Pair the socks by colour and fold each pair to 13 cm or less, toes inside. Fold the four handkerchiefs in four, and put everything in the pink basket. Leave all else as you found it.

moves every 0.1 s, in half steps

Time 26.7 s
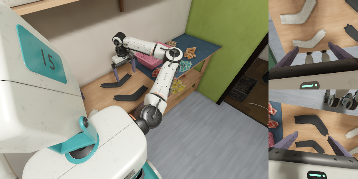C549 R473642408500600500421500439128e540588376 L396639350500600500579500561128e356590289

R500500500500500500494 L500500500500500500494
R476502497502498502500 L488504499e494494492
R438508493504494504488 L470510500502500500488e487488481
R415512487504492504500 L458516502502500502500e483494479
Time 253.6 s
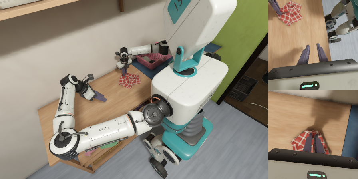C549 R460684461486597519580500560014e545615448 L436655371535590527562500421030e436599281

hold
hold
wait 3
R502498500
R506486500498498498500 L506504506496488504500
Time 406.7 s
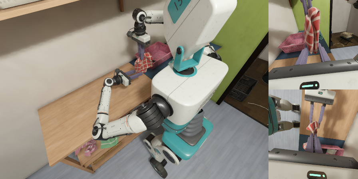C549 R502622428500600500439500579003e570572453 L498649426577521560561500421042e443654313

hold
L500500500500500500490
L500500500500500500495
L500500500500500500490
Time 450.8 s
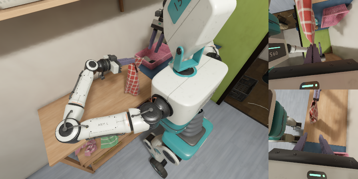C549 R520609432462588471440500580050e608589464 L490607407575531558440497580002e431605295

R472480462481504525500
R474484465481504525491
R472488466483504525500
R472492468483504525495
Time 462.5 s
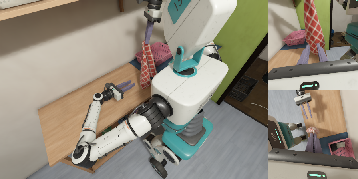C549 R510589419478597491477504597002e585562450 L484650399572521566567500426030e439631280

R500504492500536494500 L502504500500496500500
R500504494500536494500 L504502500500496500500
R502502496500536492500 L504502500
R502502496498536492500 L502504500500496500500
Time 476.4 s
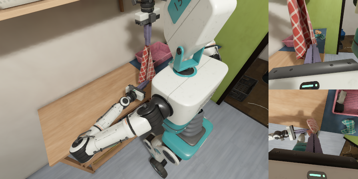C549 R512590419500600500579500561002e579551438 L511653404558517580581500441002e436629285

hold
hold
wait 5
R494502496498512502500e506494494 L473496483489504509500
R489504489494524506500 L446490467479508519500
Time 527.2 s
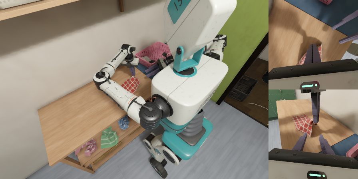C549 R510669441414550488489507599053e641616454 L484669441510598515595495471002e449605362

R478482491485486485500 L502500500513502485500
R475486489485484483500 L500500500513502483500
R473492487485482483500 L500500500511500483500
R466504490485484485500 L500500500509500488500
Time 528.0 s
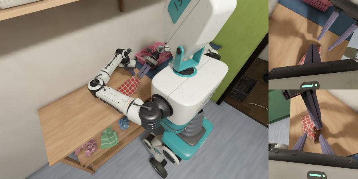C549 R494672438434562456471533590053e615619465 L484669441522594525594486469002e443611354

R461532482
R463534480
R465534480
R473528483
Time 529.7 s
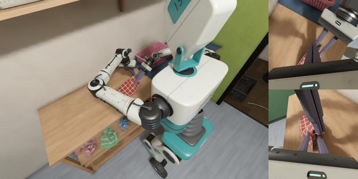C549 R485681432435562456471534590030e602624467 L484669441522594525594486469002e443611354

hold
R500500500500500500490
R500500500500500500490
R500500500500500500497
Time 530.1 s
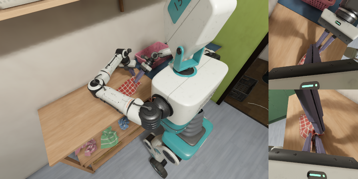C549 R485681432435562456471534590015e602624467 L484669441522594525594486469002e443611354

hold
hold
hold
R500500500500500500494
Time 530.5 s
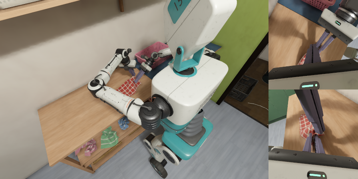C549 R484681432435562456471534590004e602624467 L484669441522594525594486469002e443611354

R500500500500500500494
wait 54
L500500500500500500510
hold
hold
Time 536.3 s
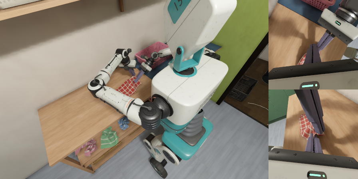C549 R484681432435562456471534590003e602624467 L484669441522594525594486469002e443611354

hold
hold
hold
L500500500500500500510
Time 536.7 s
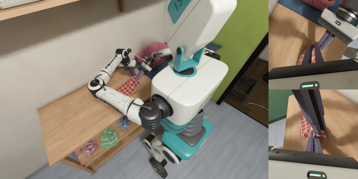C549 R485681432435562456471534590003e602624467 L484669441522594525594486469020e443611354

hold
hold
hold
L498492498500500500504
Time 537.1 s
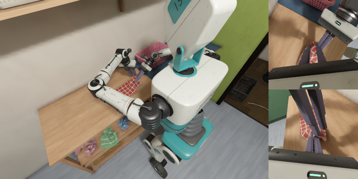C549 R485681432435562456471534590003e602624467 L484669441522594525594486469026e443611354

L496476496
L492460492500500500504
L489450487
R500500500502500498500e496490502 L485448481504502500500
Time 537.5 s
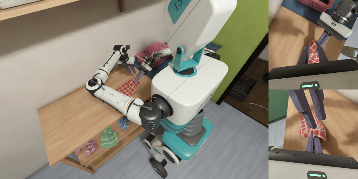C549 R485681432435562456471534590003e602624467 L482660439522594525594486469030e442607352

R500498500504500494500e490482503 L481452473512504501500
R500494498504498492500e486480503 L478458463518508501500
R500490498505498490500 L474458455522510501500
R498486500505500490500 L475460449522510501503
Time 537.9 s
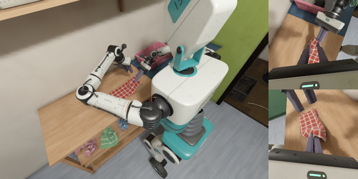C549 R484680432439566457472532590003e599619467 L477651432523591536592491463030e435605339

R500486498507500490500 L473466442520508499500
R500486498504500492500 L477474453516508499500
L489488475e492530471
Le504550506
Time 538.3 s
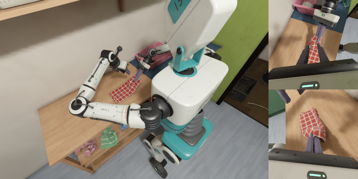C549 R484677431442571460474531592003e597616468 L473645422525586545590496457033e430609324

L502502502e505556518
Le509562523
L498502500500500500500e513560525
Le515556525
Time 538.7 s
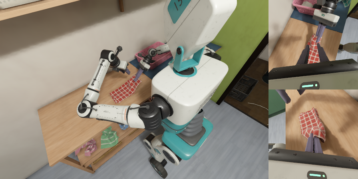C549 R484677431442571459474531591003e597616468 L473646422525586545590496457033e432621329

Le519554527
Le522554529
R500494498502500498500 L495496486506502500500e512544499
R500488498504500494500 L484488463514504501500e496532454
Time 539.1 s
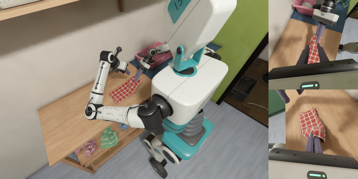C549 R485676431443572460474531592003e597615468 L472645420526584547590497456033e436633332

R498478496509498486500 L475484447520508499500e488524419
R496472496511498481500 L475488445520510493500
R492466496513498477500 L475492447517510489500
R492462494515498475500 L475494447517510489500
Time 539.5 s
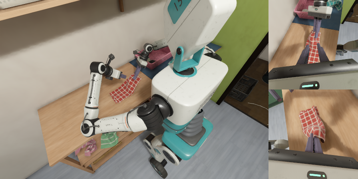C549 R483670430455583466477526594003e589607467 L466642408534575557587499450033e434638314

R490454491515500475500e435432482 L475496447517508489500
R491450489515500475500e433432476 L477496447517508489500
R490446491515498475500 L481496447517510489500
R490446491515498475500 L483498451517510489500
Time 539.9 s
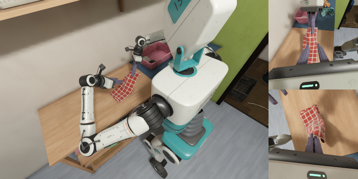C549 R481659428473593476481519596003e575593463 L461642396543564564583500444033e438640293

R492444492513498475500 L484498455519508489500
R494444494513498477500 L490498459519508489500
R496446500515498477495 L496500466517508489500
R498446502515500477500 L500504470515508487500
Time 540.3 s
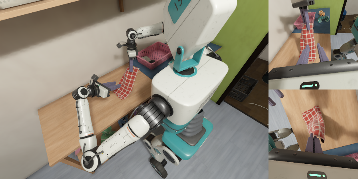C549 R480646428491599486483512598003e561583454 L459641388552550569579501439033e444643280

R500446502513500479500 L502510472515508487500
R500444506513498479500 L504514472515506487500
R500442508513498479500 L505516474515506487500
R499440510513498479500 L505520476515506487500
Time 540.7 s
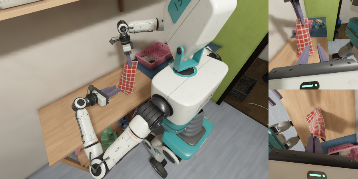C549 R480633429507600496483505598002e551576443 L460644382560536571576500436033e451650274

R501440512513498479500 L507524478515506487500
R503440512513500479500 L509524480515506487500
R502454508511500485500 L509518484513504491500
R500480504
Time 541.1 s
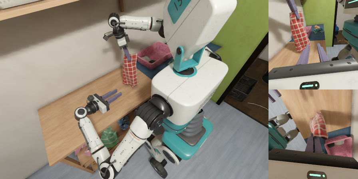C549 R481622430520598503483500599002e541573429 L462649378565524572575500433033e460658273

R502498504502500498500 L502502500
hold
R498500500
hold
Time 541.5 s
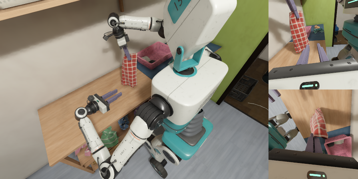C549 R481622431521598504483500599002e540573428 L462649378565524572574500433033e460659273

R500500500
hold
hold
hold
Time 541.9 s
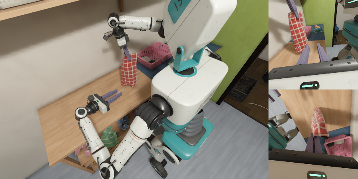C549 R481622431521598504483500599002e540573428 L462649378565524572574500433033e460659273

hold
hold
hold
hold
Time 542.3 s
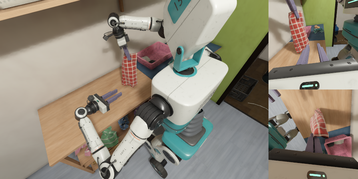C549 R481622431521598504483500599002e540573428 L462649378565524572574500433033e460659273

hold
hold
hold
hold
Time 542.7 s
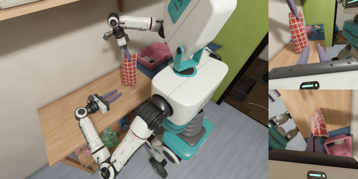C549 R481622431521598504483500599002e540573428 L462649378565524572574500433033e460659273

hold
hold
hold
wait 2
R524490495506494502500e537464514
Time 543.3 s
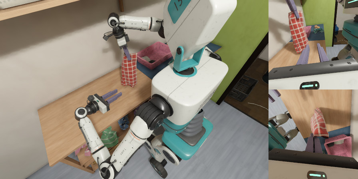C549 R481622431521598504483500599002e540573428 L462649378565524572574500433033e460659273

R553480491512488505500e566440530
R564476493514488505500e574444532
R560478501512488505500e567458526
R557478513510488501500e563458513
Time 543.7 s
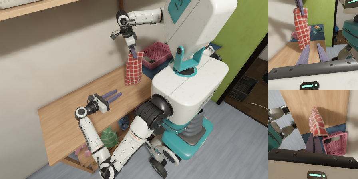C549 R493618430516598516474489596002e555562434 L462649378565524572574500433033e460659273

R561476519506490496500e560462507
R563476525506490496500
R564478532506490496500e561474511
R564478534506490496500e566470504
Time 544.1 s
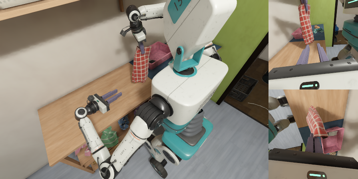C549 R505614435516596521467485593002e569554437 L462649378565524572574500433033e460659273

R566478536508490496500e566478508
R568478540508490496500e565490516
R568480542506490496500e565496518
R564482544506492496500
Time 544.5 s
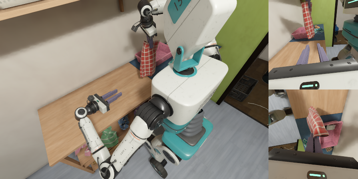C549 R522608444516595528459480589002e584551440 L462649378565524572574500433033e460659273

R562482545508492496500
R560484545506492498500
R560484547504492498500
R561486549504492498500e563514513
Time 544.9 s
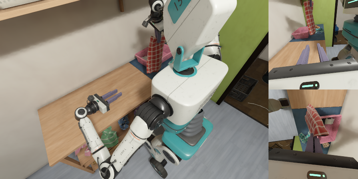C549 R535605454515593533453477585002e598554444 L462649378565524572574500433033e460659273

R561486549504492498500e565516512
R561486551502494500500e563522511
R561488553502494500500
R561488553504492498500
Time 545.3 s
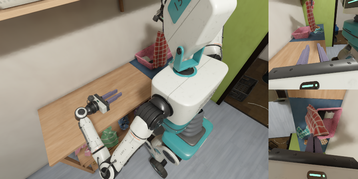C549 R549602465513593536448475582002e613559447 L462649378565524572574500433033e460659273

R559488551504492498500
R555488549504494498500
R553490549504494500500
R550492547504494500500e542524498
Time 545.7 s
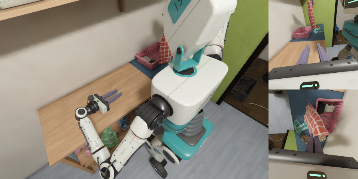C549 R561600477511592539444474578002e624566448 L462649378565524572574500433033e460659273

R546492545504494498500
R542492544504494498500
R538494544
R532496544502498500500
